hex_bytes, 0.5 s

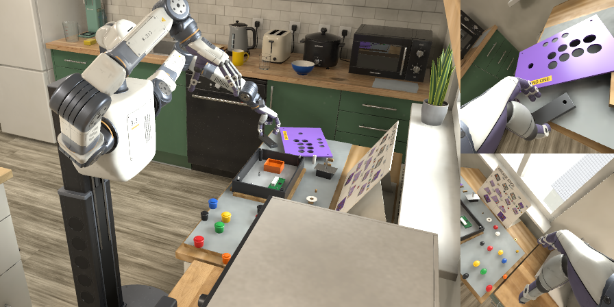R -34 379 1124, 0 100 0, 100 0 -5, 96, tips 15 -12 123, 21 106 124, 4 106 125, -13 107 122, -28 104 102. L 193 832 1873, -1 100 -5, -92 -3 -39, 56, tips 15 -11 125, 23 -83 126, 6 -82 126, -10 -40 66, -22 -39 59. Camera 897, 1 45 89, 100 -2 0

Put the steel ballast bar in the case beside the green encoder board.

8018018008008008000008008008008008008008008008008008008008008008008387F28567E978C7FD8A37FB7D27F97FF81E7F37FF82E7F87FA800803800800800
